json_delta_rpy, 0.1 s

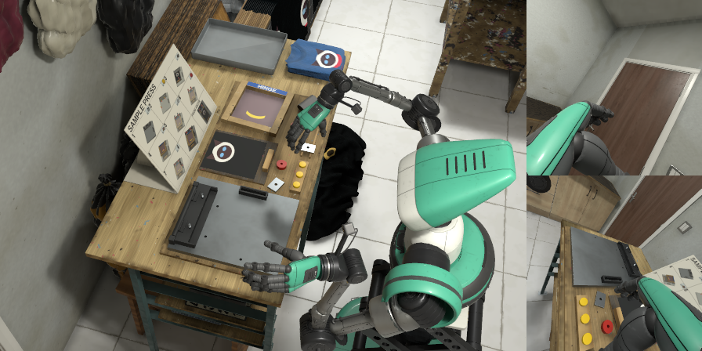R 450 -294 173, 2 2 -100, 60 80 3, 96, tips 15 -12 123, 21 106 124, 4 106 125, -13 107 122, -28 104 102. L 449 327 457, 99 -12 -9, -15 -89 -43, 96, tips 15 12 123, 21 -106 124, 4 -106 125, -13 -107 122, -28 -104 102. Base. Camera 287 1021 1640, 14 -61 -78, -96 -27 4

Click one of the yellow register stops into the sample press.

{"base": {"forward": -2.4, "left": 9.8, "turn_left": 0.1}}
